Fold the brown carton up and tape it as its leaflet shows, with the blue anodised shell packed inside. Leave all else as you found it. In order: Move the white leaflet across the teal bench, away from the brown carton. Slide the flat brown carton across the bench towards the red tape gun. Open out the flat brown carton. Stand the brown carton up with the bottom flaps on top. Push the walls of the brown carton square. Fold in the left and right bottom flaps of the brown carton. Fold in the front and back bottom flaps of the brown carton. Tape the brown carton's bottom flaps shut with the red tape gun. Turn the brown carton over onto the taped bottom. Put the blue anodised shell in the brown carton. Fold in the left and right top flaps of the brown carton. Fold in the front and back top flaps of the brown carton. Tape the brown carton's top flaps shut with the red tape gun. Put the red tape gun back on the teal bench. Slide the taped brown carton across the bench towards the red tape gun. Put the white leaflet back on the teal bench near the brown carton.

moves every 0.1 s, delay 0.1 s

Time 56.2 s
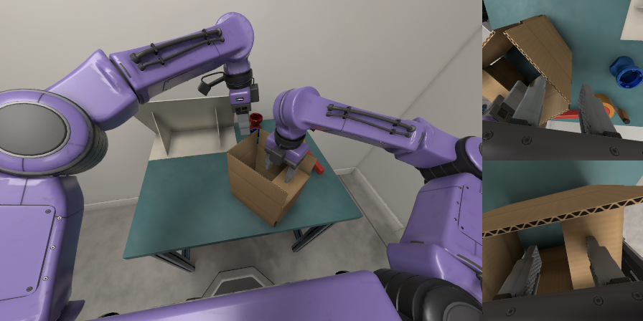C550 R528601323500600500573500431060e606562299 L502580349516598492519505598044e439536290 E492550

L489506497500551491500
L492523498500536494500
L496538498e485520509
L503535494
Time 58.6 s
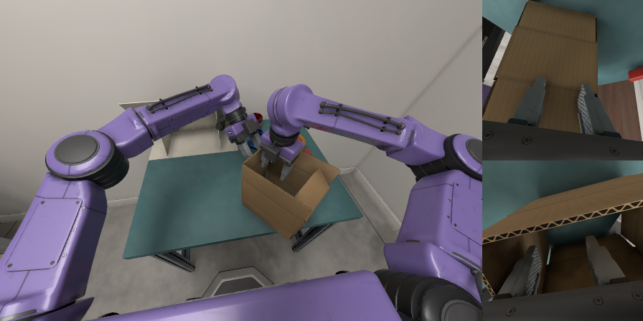C550 R525601325500600500573500431060e603563302 L513600337546577456569501573044e431558299 E492550

hold
hold
hold
L504500497499500499500
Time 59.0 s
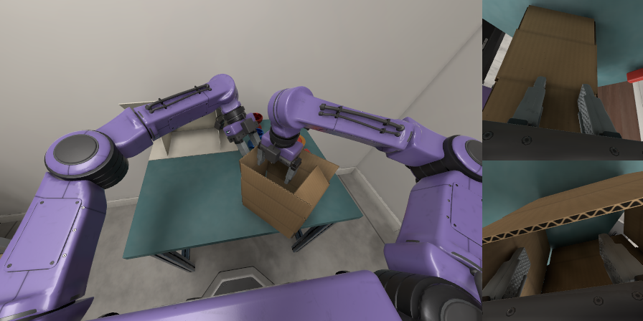C550 R525602325500600501573501431091e604564302 L512600338546578457568500573044e431558299 E492550

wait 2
R498500503 L503497498
R496497504 L502494499
R493496508 L498493503
R489495512 L495494507
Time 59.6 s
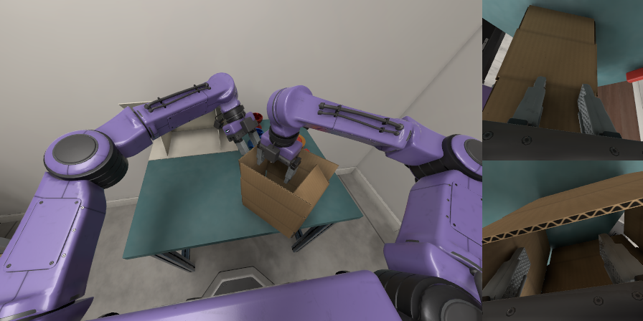C550 R524601325500600500573500431091e603563302 L511599338546578457568501573044e431557299 E492550

R485497517 L491497511
R483499520 L489499514
R482501520 L488501515
R484502518 L490502513
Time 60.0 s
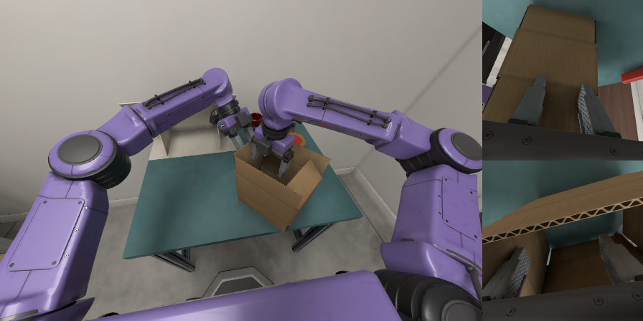C550 R520600331500600500573499431091e599562305 L507598343546578457568501573044e432558299 E492550

R487504514 L494503509
R491505510 L497504505
L498503504
L497501504
